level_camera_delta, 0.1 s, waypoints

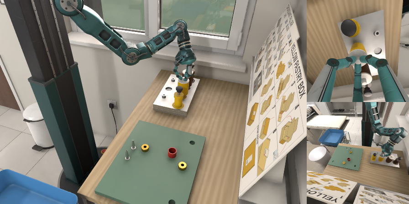R 151 646 1036, 0 100 0, -43 0 90, 10, tips 0 -13 151, 12 7 152, -11 6 152. Base. Camera 810, 0 61 79, 100 1 0

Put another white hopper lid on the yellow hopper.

R500500500500500499504t500497501i502502500m498501500 B500500500
